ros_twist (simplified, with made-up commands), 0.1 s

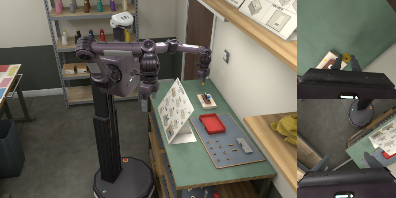R 395 -346 497, 0 0 -100, 0 100 0, 110. L 455 633 105, 0 -1 -100, 40 91 -1, 27. Base. Camera 830 -1355 1238, -33 77 -55, 92 39 -1

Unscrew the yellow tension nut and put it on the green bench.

right_twist: {linear: {x: 0.000, y: 0.000, z: 0.000}, angular: {x: 0.00, y: 0.00, z: 0.00}}
right_gripper: {position: 0.110}
left_twist: {linear: {x: -0.022, y: 0.026, z: -0.216}, angular: {x: 0.06, y: 0.05, z: -1.78}}
left_gripper: {position: 0.021}
cmd_vel: {linear: {x: 0.000, y: 0.000}, angular: {z: 0.00}}
